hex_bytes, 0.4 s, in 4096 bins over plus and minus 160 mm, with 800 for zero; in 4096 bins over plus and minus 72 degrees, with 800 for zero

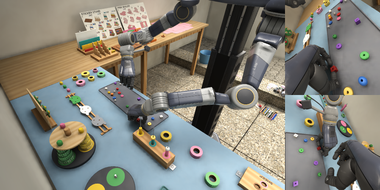R -55 500 705, 0 100 -3, 6 -3 -100, 12, tips 17 28 106, 17 67 108, 7 43 74, -10 40 66, -22 39 59. L -21 635 596, -6 100 4, 79 7 -60, 9, tips 17 -30 106, 18 -65 108, 6 -43 74, -10 -40 66, -21 -39 60. Base. Camera 1444, 0 62 79, 100 0 0

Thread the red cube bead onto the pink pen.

800800800800800800DDF8008008008008008008008008008008008008008008008007FF813800800800F608007C47FF80083A800800800800800800800800800800800800800
